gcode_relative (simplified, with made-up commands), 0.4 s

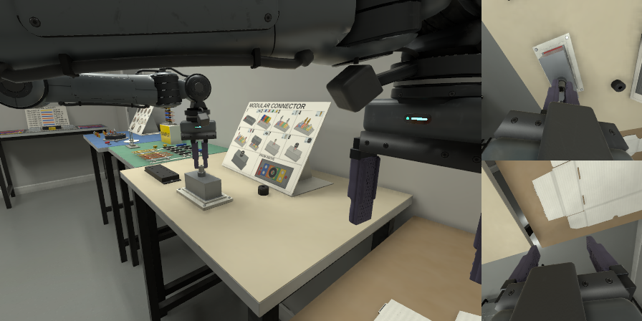R 268 -369 155, 0 0 -100, -14 -99 0, 94. L 338 170 102, 0 0 -100, 86 -50 0, 15. Base. Camera 17 -430 280, 59 76 -25, 79 -62 -2

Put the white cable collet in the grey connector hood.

T2 G91 G1 X0.0 Y0.0 Z-7.8 A0.0 B0.0 C0.0 S0.0
